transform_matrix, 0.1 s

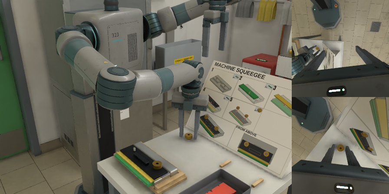R 501 -39 20, 0 0 -100, 93 37 0, 44. L 452 205 296, 0 0 -100, 0 100 0, 128. Base. Camera 1005 -836 579, -62 68 -39, 75 67 -2
right matrix: -0.374 0.927 0.001 0.501 0.927 0.374 0.001 -0.039 0.000 0.001 -1.000 0.020; gripper: 0.044
left matrix: -1.000 -0.001 -0.001 0.452 -0.001 1.000 -0.001 0.205 0.001 -0.001 -1.000 0.296; gripper: 0.128
base: 0.000 0.000 0.000

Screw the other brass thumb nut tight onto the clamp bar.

right matrix: -0.374 0.927 0.001 0.501 0.927 0.374 0.001 -0.039 0.001 0.001 -1.000 0.020; gripper: 0.004
left matrix: -1.000 -0.002 -0.002 0.452 -0.002 1.000 0.000 0.205 0.002 0.000 -1.000 0.296
